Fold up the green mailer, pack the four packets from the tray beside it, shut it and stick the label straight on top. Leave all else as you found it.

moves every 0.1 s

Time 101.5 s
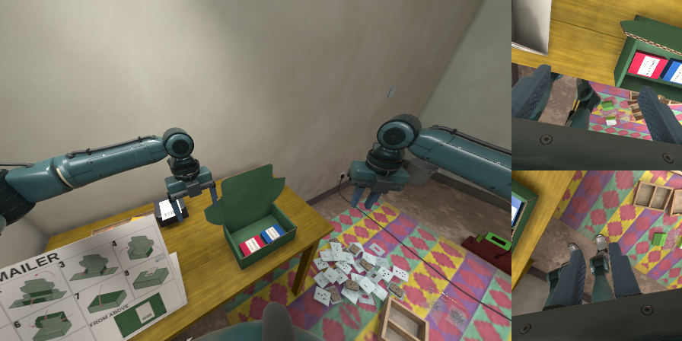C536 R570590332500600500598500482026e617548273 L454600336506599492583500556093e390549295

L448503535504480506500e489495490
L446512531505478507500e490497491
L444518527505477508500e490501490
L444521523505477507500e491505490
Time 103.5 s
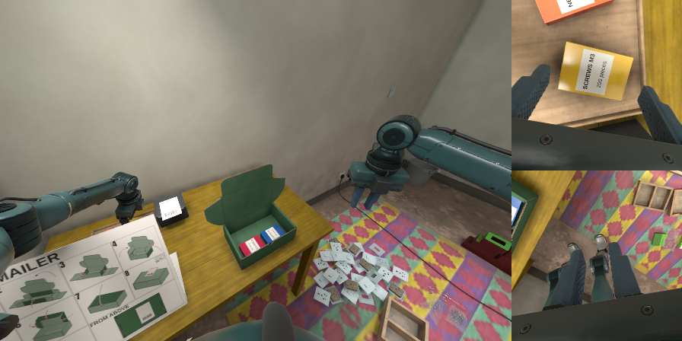C536 R570591332500600500598500482026e617549273 L371647363471596505484490598094e390564292

L500516502500501500500
L498521502
L495521501
L496514501
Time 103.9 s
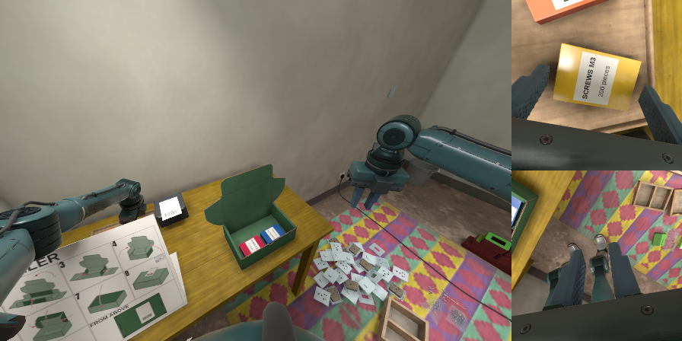C536 R570591332500600500598500482026e617548273 L370655364471596505485490598096e396570294

L498507500
L499503501
hold
L500500500
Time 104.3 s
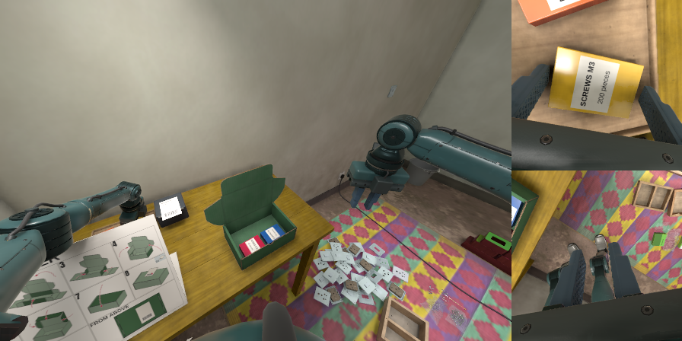C536 R570591332500600500598500482026e617548273 L370657364471596505485490598096e398571295

hold
L500500500500500500497
L500500500
L500500500500500500497
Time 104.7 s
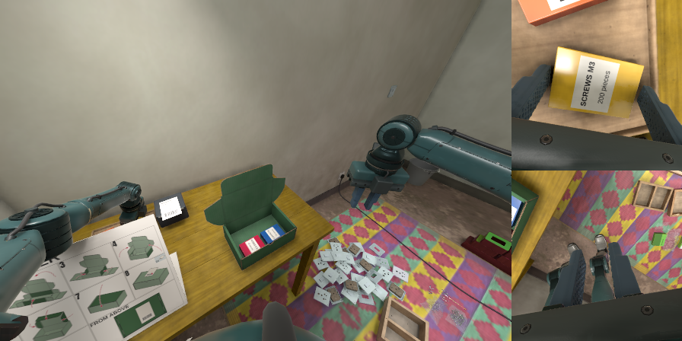C536 R570591332500600500598500482026e617548273 L370657364471596505485490598093e397571295

hold
L500500500500500500497
hold
L500500500500500500497
hold
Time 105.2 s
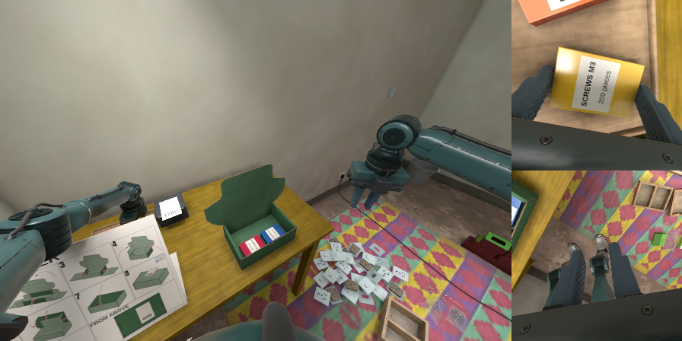C536 R570591332500600500598500482026e617548273 L370657364471596505485490598086e397571295

L500499500
L500493500
L500483500
L499461500
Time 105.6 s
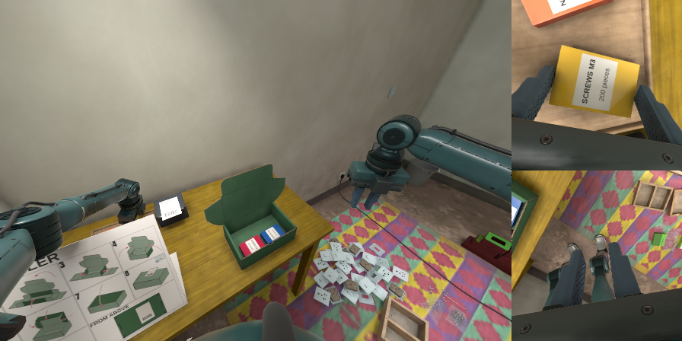C536 R570591331500600500598500482026e618548273 L370652364471596505485491598086e395569294

L502442500500502500500
L511436498499510500500e471465483
L524442496498518500497e476469483
L540456493497523500500e483478485
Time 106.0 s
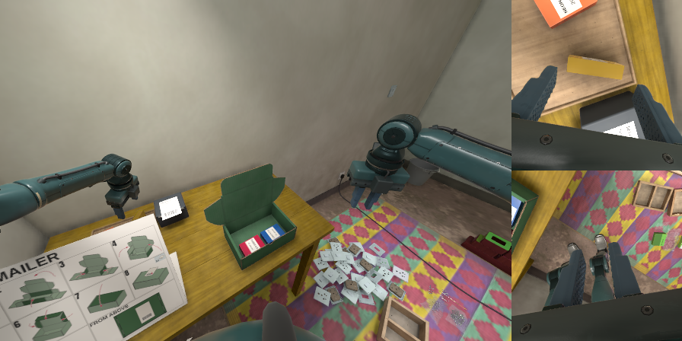C536 R570590332500600500598500482026e617548273 L377625363472596509503491600081e383555287

L554469491497526500500
L549480492497522500500
L525491496
hold
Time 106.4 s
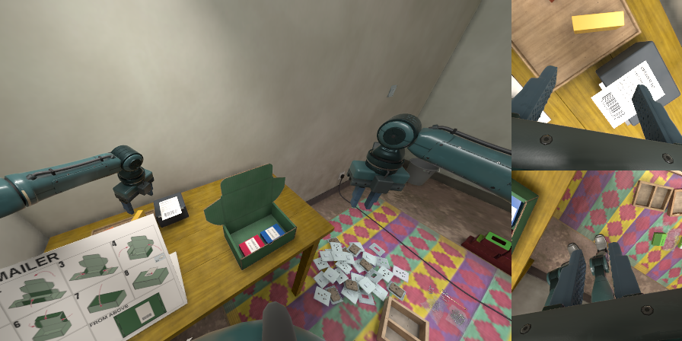C536 R570590332500600500598500482026e617548273 L392618360474596513527494596081e380551284

hold
L489514503500494500516
L479528506500487500500
L475535507500485500500
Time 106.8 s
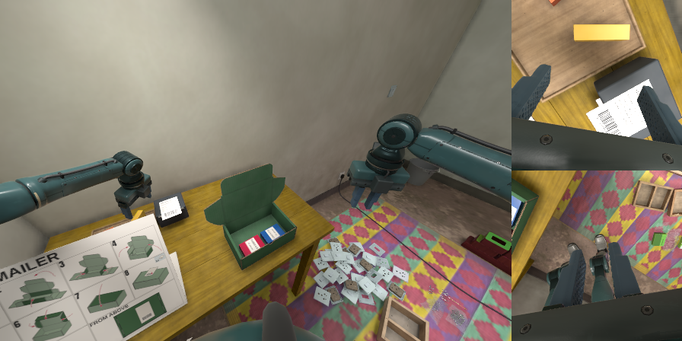C536 R570590332500600500598500482026e617548273 L386626362473596509515495599097e382554286

L476534507501485499500
L476533507501485499500
L478531507501486500500
L486519504500492500500
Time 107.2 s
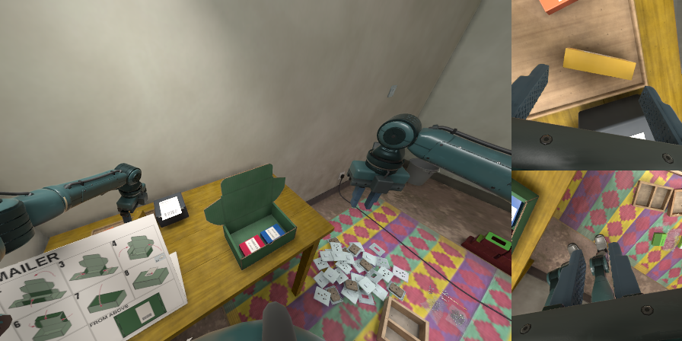C536 R570590332500600500598500482026e617548273 L377640365472596504494494600097e389561291

hold
hold
L500500500
hold
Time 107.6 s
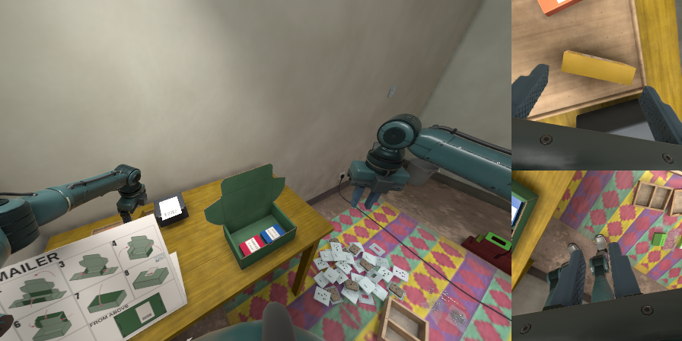C535 R570590332500600500598500482026e617548273 L376640365473596504493494600097e390562292

hold
L498504501
L496510501
L494521502501500500500
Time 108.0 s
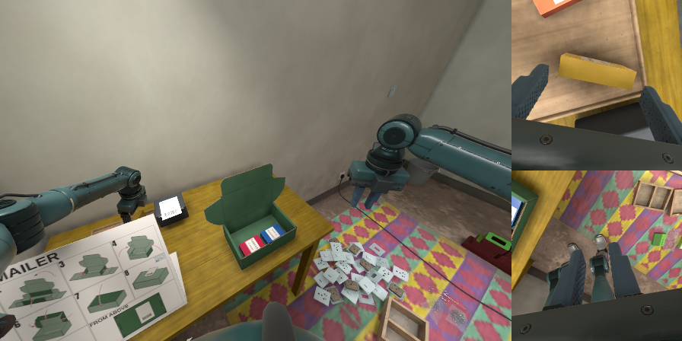C536 R570590332500600500598500482026e617548273 L375644365473596504493494600097e391563293

L493527502
L494521501
L496512500
L498505500
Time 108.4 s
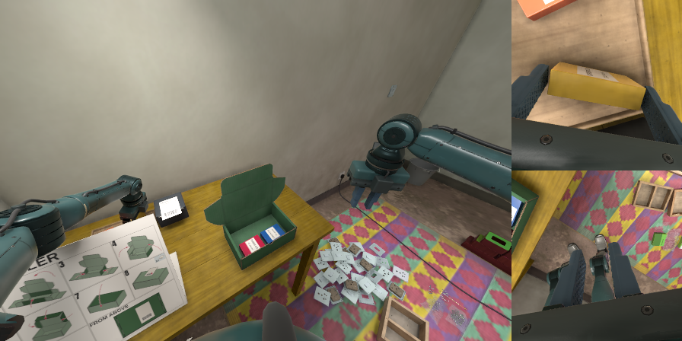C536 R570590332500600500598500482026e617548273 L372652365472596505493493600097e395568295

hold
hold
L500500500500500500497
hold
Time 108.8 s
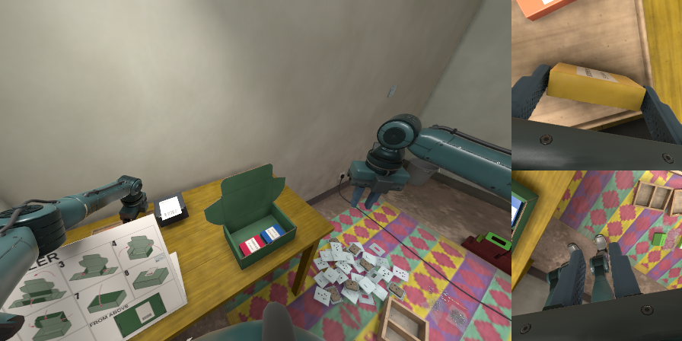C536 R570590332500600500598500482026e617548273 L372652366472596505493493600094e396569295

L500500500500500500497
hold
L500500500500500500497
hold
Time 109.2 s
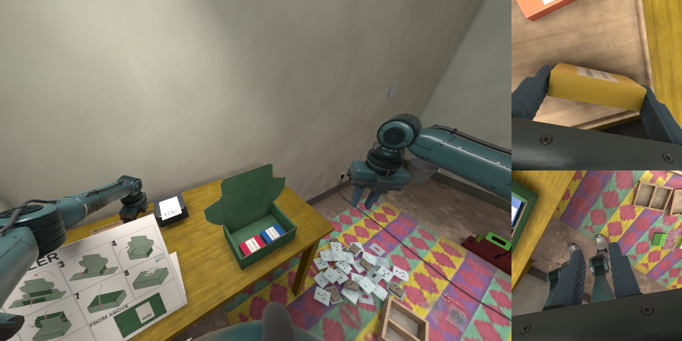C536 R570590332500600500598500482026e617548273 L373652366473596505493493600087e396569295

L500500500500500500497
hold
L500499500
L500493500
L500483500
L500461501500500500497e483476495
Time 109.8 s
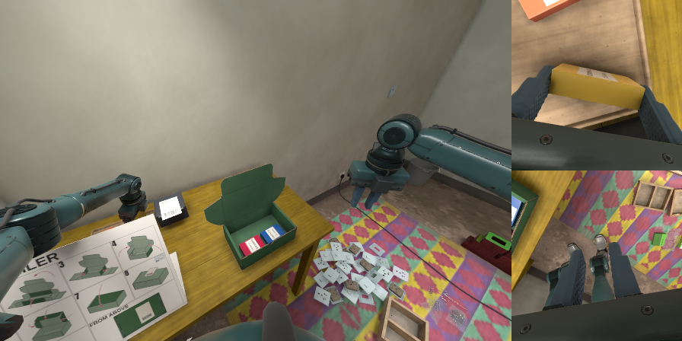C536 R570590331500600500598500482026e617548273 L373649365473596505493493600085e394567294

L502443500500502500500
L511436497499509500500
L522440494499517500500
L538453492499522500500
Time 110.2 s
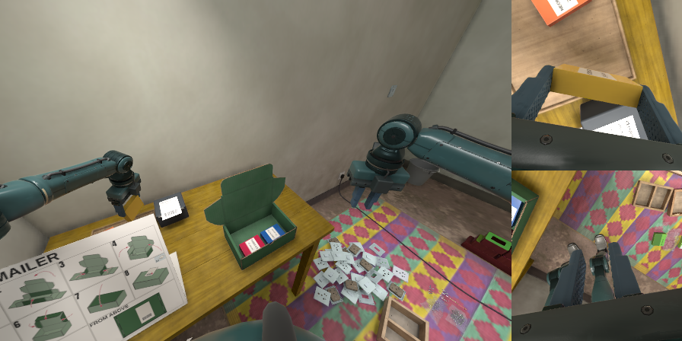C536 R570590332500600500598500482026e617548273 L377624364473596508507494600085e383554287

L552466490498524500500
L560473489498524501500e496490496
L561475488498524500500e499489500
L561477486498524500500e503492505
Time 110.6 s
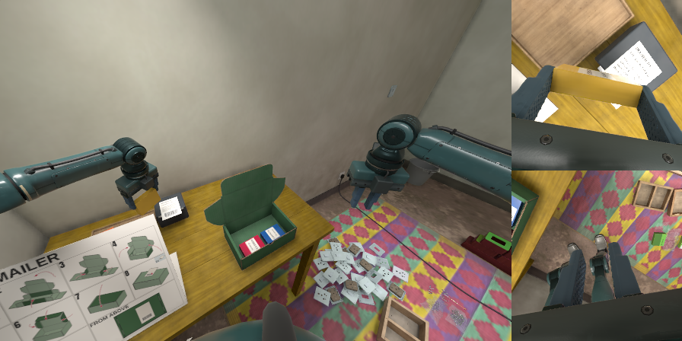C536 R570590332500600500598500482026e617548273 L401611359477596515542496591085e380549285

L561477484498525500500e505494507
L562476482498525500500e506493508
L560477479498524500500e509493511
L559478477498524499500e511493513
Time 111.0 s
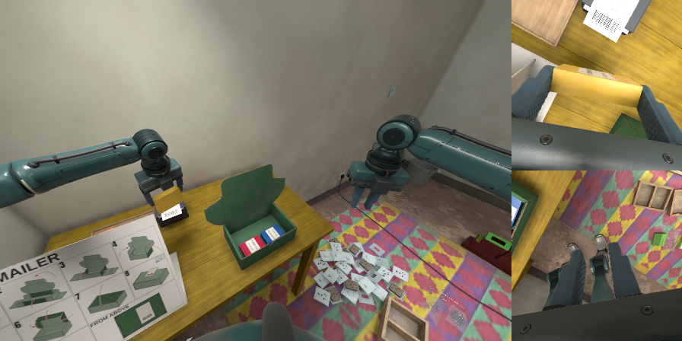C536 R570591332500600500598500482026e617549273 L427601351482596520571499570085e383547288

L559481474498523499500e513492515
L557488469499514500500
L555496465499505500500
L554506464
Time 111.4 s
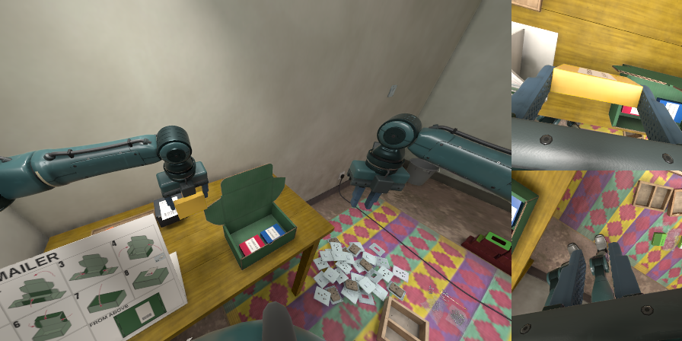C536 R570590332500600500598500482026e617548273 L449595340487597521585500553085e390544296

L553514470
L552522492500500500500
L551527515e547513526
L548529530e549512522
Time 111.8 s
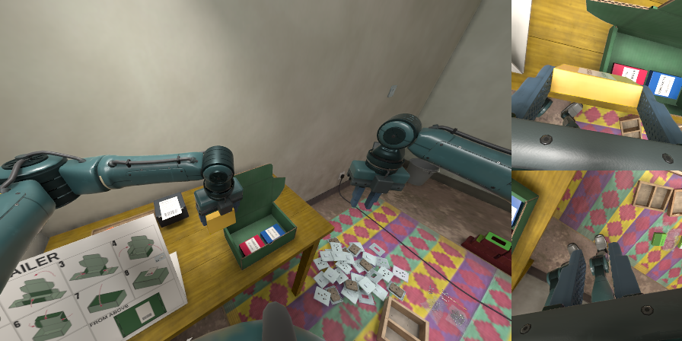C536 R570590332500600500598500482026e617548273 L475605334487597521585500553085e408549307

L546529536e551512518
L545528539
L545528539
L544529539
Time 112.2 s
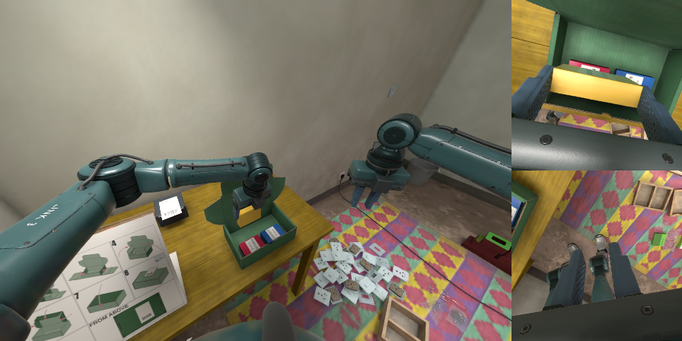C536 R570590332500600500598500482026e617548273 L495617349487597520585501553085e432555314

L541531538
L531533533
L519533525
L508521514
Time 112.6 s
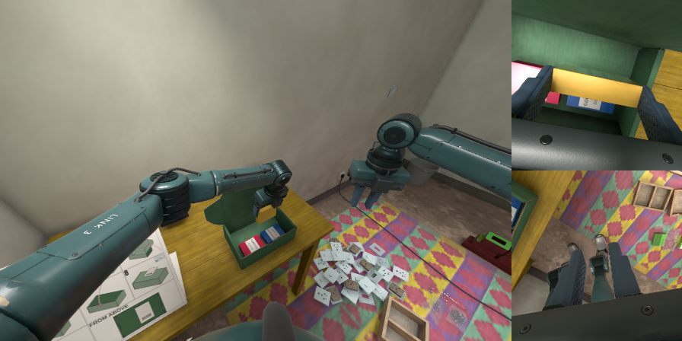C536 R570590331500600500598500482026e617548273 L509632363487597520585501553085e455563311

L501507506
hold
hold
hold
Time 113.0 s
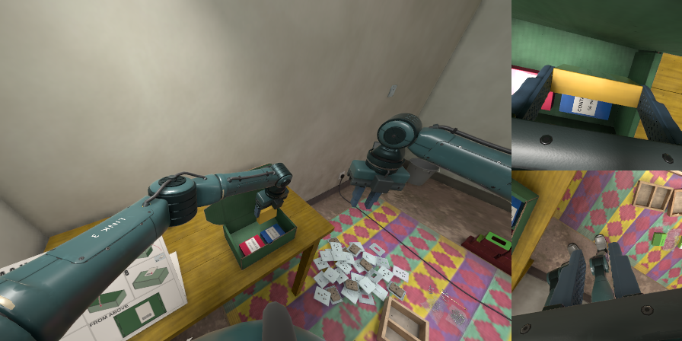C536 R570590332500600500598500482026e617548273 L510634364487597521585500553085e457564311

hold
L499508502
L499518504
L498526505500501500500
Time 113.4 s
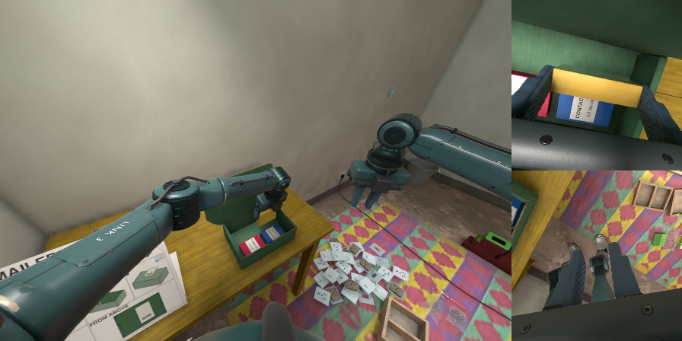C536 R570590332500600500598500482026e617548273 L510639365487597521585500552085e458566310

L497528505
L498527503
L499522501
L500515500
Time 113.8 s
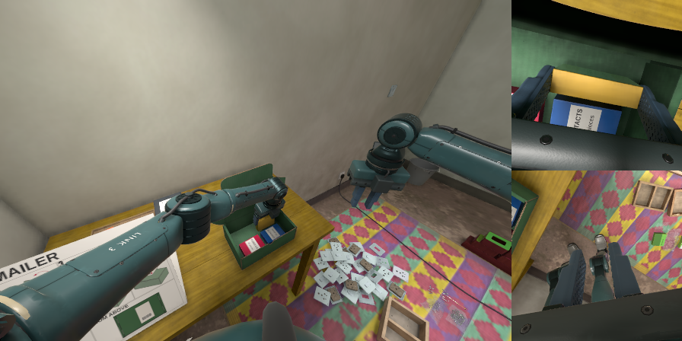C536 R570590332500600500598500482026e617548273 L509650367487597521586500552085e464572306

L500511500
hold
L499506500
hold
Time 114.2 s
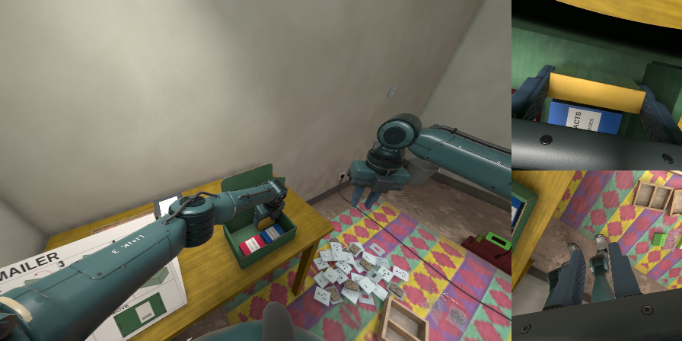C535 R570590332500600500598500482026e617548273 L509652367487597522586499552085e466573305

L499504499
L499504499499500500507
hold
hold
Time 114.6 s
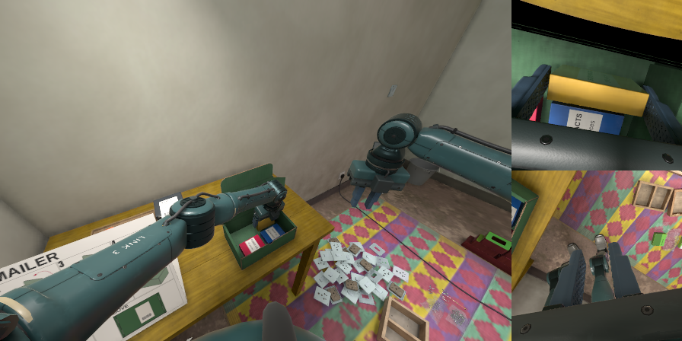C536 R570590331500600500598500482026e617548273 L509653367488597521586500552092e466573305

hold
L500498500
L500488499e492491506
L501475497e482484511
L501458491e471479515
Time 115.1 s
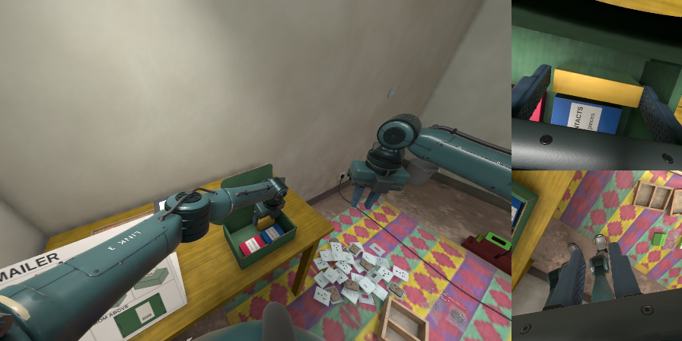C536 R570590332500600500598500482026e617548273 L509647366488597521586500552092e462570307

L498446483e464474517
L485449477e453474514
L473459471e447479509
L463466466e442483503
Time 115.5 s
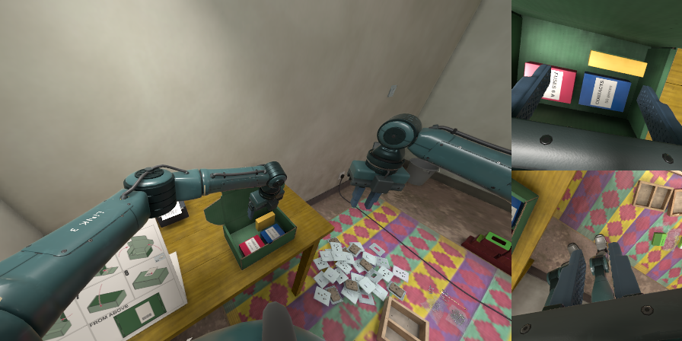C536 R570590332500600500598500482026e617548273 L503627356488597521586500552092e443560313

L457470463e442484498
L453471461
L452471461
L452471462
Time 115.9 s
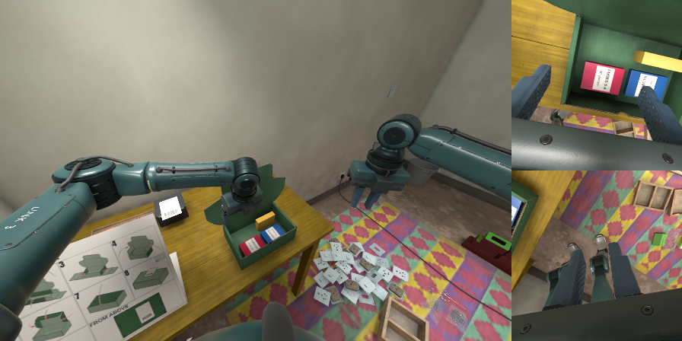C536 R570590332500600500598500482026e617548273 L483613340488597521586499552092e417553310

L452472464
L449474481
L445477505e455485472
L444483525499506501500e460487471
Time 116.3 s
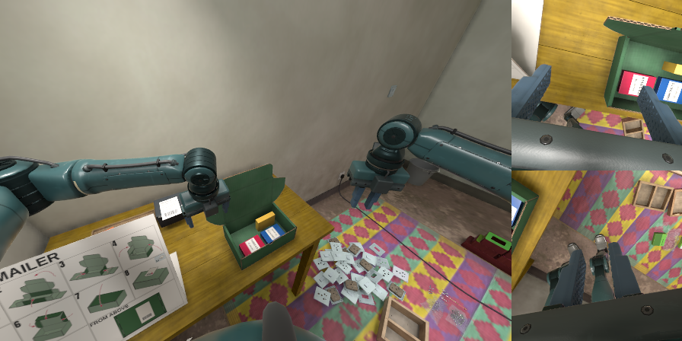C536 R570590332500600500598500482026e617548273 L461602332488597521586500552092e395548300

L446491536498516501500e468492473
L446501537498522502500e474497475
L444511532499523502500
L442518527499523502500
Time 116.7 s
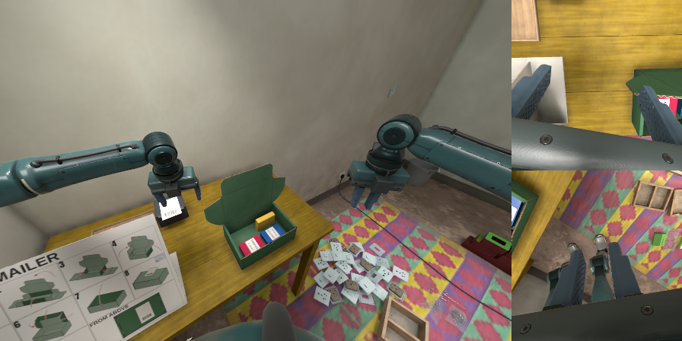C536 R570590332500600500598500482026e617548273 L437602347492597522597502525092e383546288

L441521524498523503500
L439522516499524503500
L438521507499524502500
L437519499499523502500
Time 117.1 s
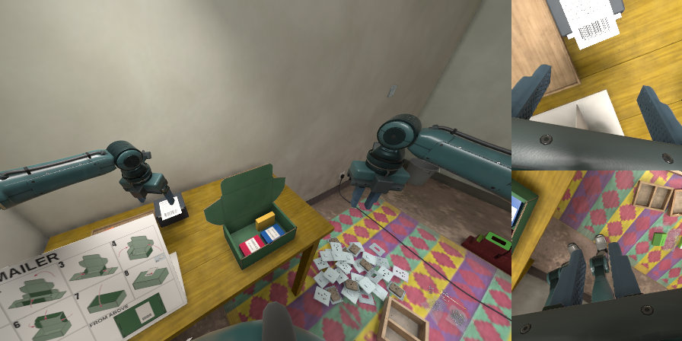C536 R570590332500600500598500482026e617548273 L410611355497598521599505490092e375548277

L437517494498523502500
L436517491498523502500
L437517490499524502500e492499484
L437518490499524502500e495499489
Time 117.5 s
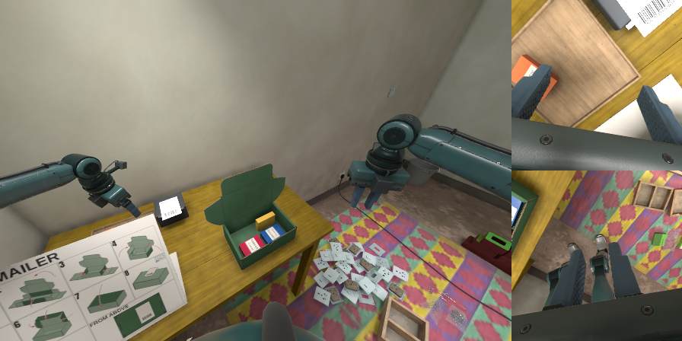C536 R570590332500600500598500482026e617548273 L382619351502598519590507457092e371549268

L437517491499523502500e498501497
L439523492499522502500e503507504
L445530493499520502500
L461545494499514502500
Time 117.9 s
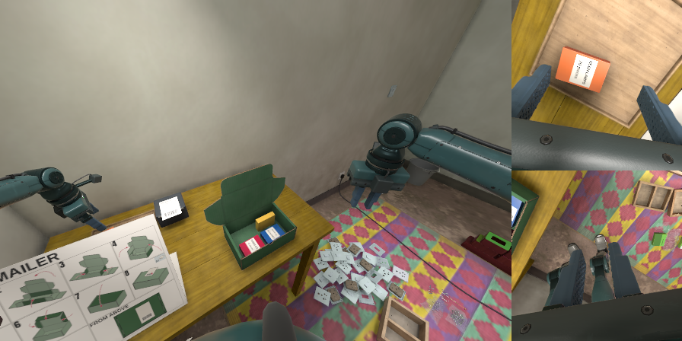C536 R570590332500600500598500482026e617548273 L355630348505599516571508430092e372552270

L481557498
L495545499
L500520500
hold
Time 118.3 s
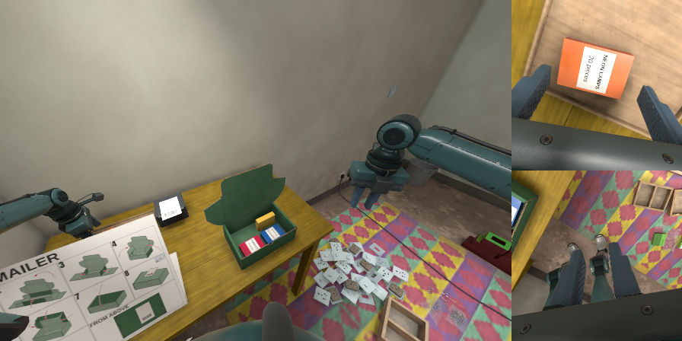C536 R570591331500600500598500482026e617548273 L350647347505599516567509427092e377561276

L501500500
hold
hold
L497510500499500503503
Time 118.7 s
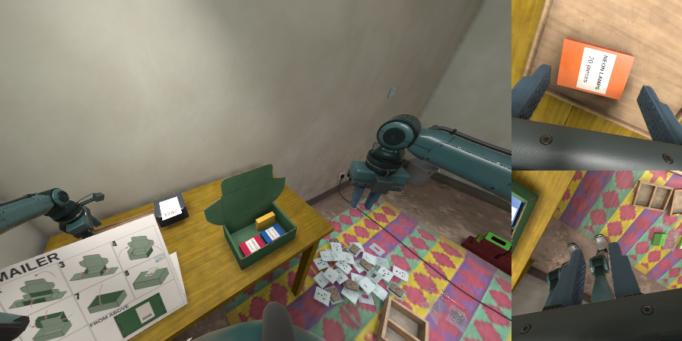C536 R570590332500600500598500482026e617548273 L350647347504599516567509427093e377561277

L494519500498500506500
L496522501
L498520502
L499516502
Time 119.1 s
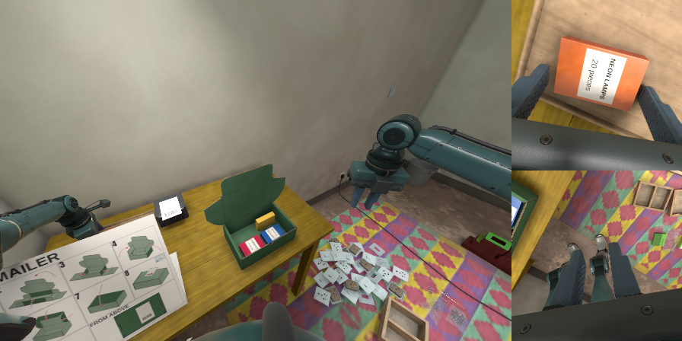C536 R570590332500600500598500482026e617548273 L348656347500599514567511426095e382567281

L500511502
L500505501
hold
hold
hold
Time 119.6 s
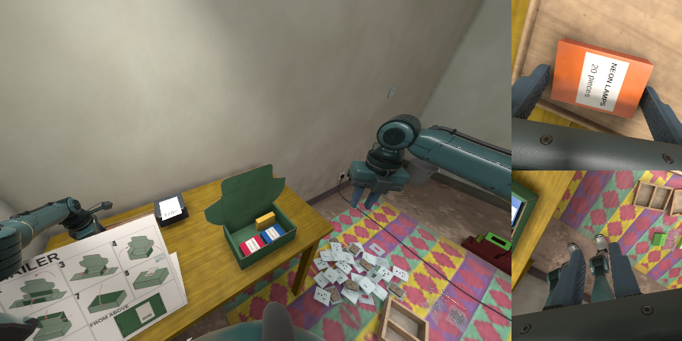C536 R570590332500600500598500482026e617548273 L348658348500599514567511426095e385570284

L500500500500500500497
hold
hold
L500500500500500500497
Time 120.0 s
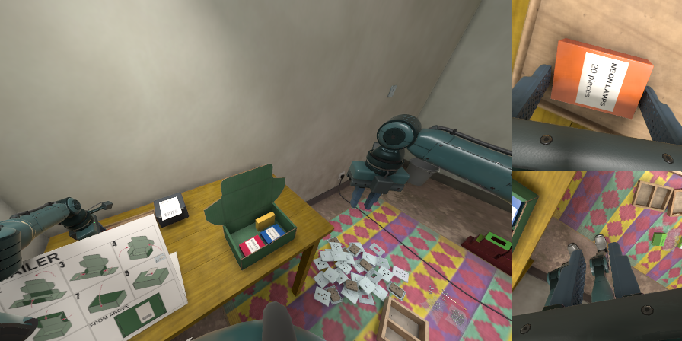C536 R570590332500600500598500482026e617548273 L348658348500599514567511426089e385570284

hold
L500500500500500500497
hold
L500500500500500500497
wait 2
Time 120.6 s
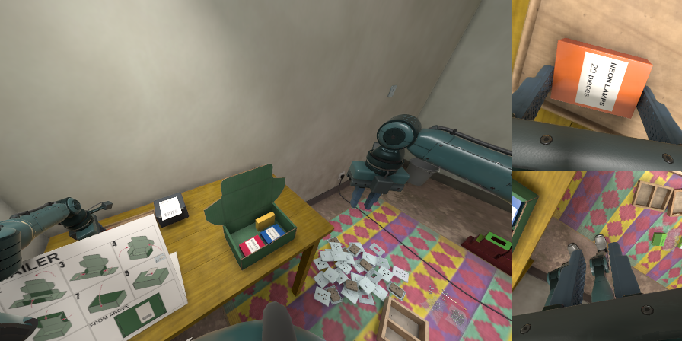C536 R570590332500600500598500482026e617548273 L348658348500599514567511426086e385570284

L500496500
L500490500
L499473500
L500450500e473462480
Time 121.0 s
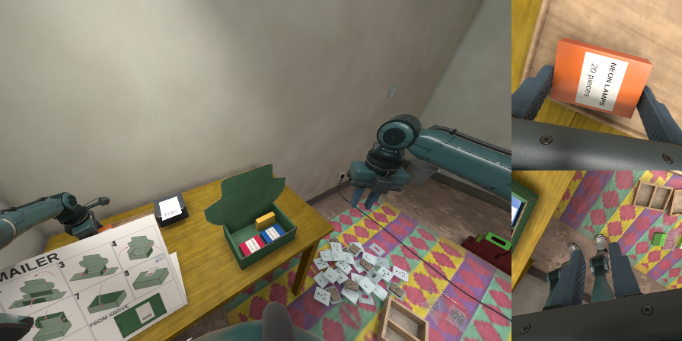C536 R570590331500600500598500482026e618548273 L348650348499599514567511426086e381565280

L506438500500494500500
L519440501499483498500
L535451504499475497500
L551466507499471497500
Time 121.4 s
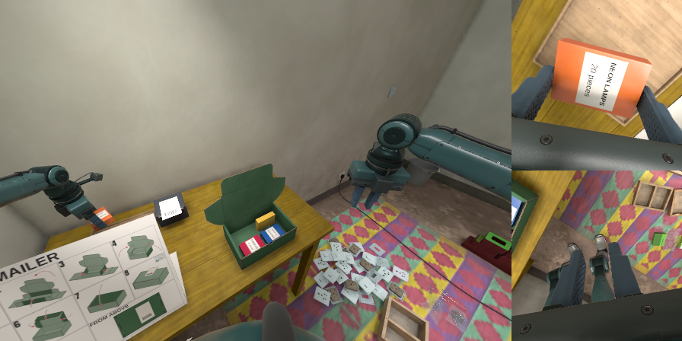C536 R570590332500600500598500482026e617548273 L359626349498599513585509447086e372550271

L561477509499469497500
L565482509499468497500
L565483509499468497500e507494515
L564483509499469497500
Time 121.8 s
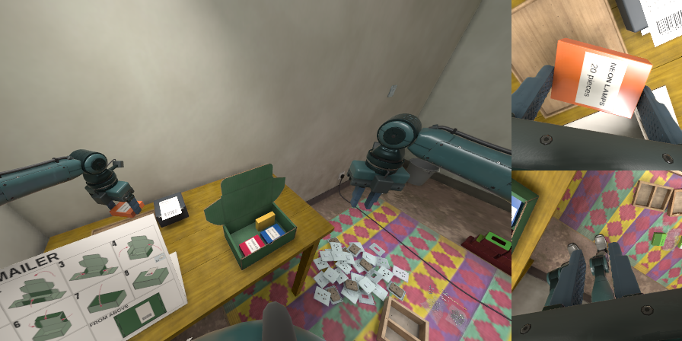C536 R570590332500600500598500482026e617548273 L383618352496599511599505486086e373547274

L564482508499469497500
L564482508499469497500
L564482503499469497500
L563481496499468497500e516493522
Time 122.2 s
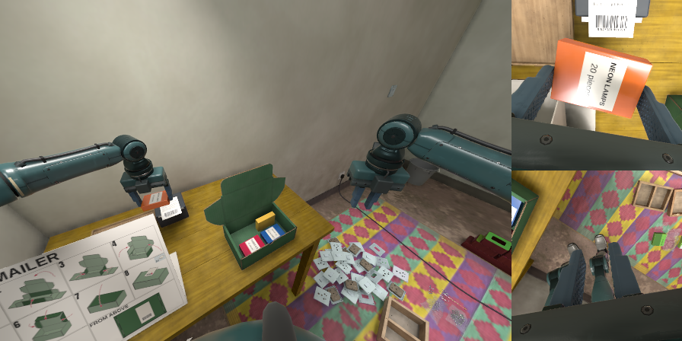C536 R570590331500600500598500482026e617548273 L415610354496600507593501538086e380547284

L561479488500475497500e514491518
L560477480e512492515
L558480474500497499500e513494514
L557485470e516495516
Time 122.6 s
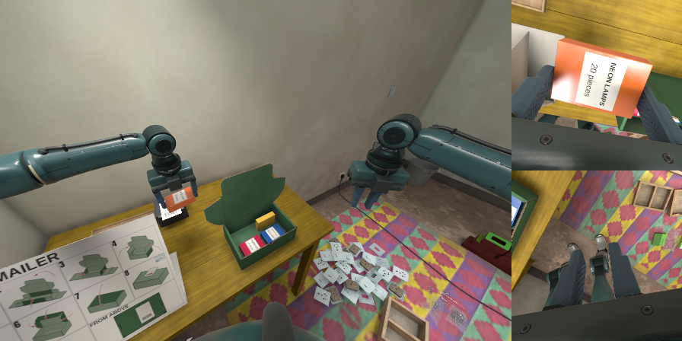C536 R570590332500600500598500482026e617548273 L441601345496600507585500553086e386543291

L555494466e517496516
L552503462
L549516469
L549529487
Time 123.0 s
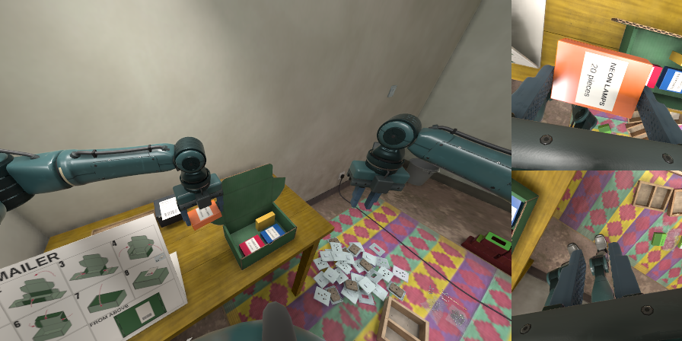C535 R570590332500600500598500482026e617548273 L464604331497600507585499553086e394543299

L546538508499500500500
L539542525
L534544535
L532545538e545521515
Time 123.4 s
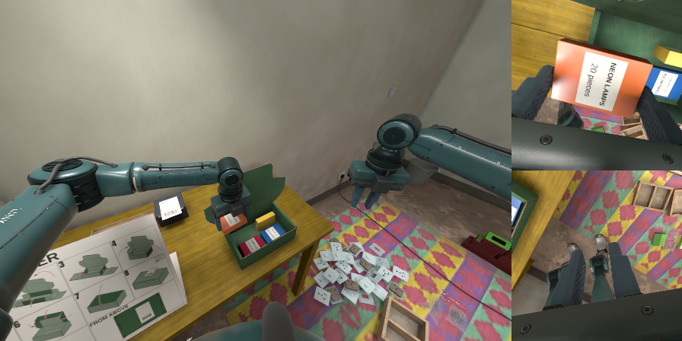C536 R570590332500600500598500482026e617548273 L481623342496600505585500553086e413553309

L527545533
L519544526
L509534516
L502516507
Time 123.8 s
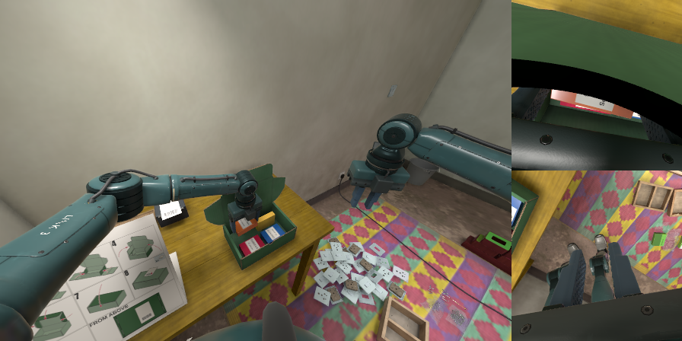C536 R570590331500600500598500482026e617548273 L489639351496600505585500553086e428562311

hold
L499499501
hold
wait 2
L499499501
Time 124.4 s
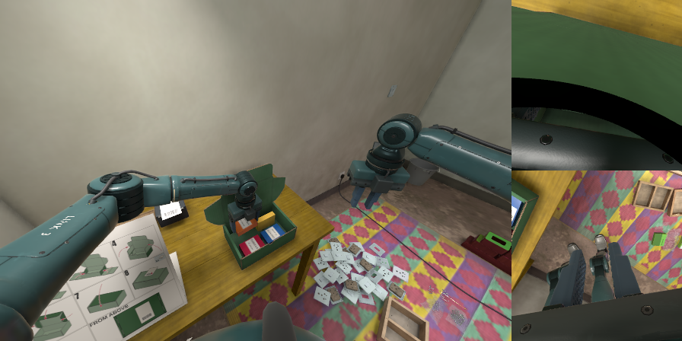C536 R570590332500600500598500482026e617548273 L489639351497600506585500553086e428563311

hold
hold
hold
L500509501
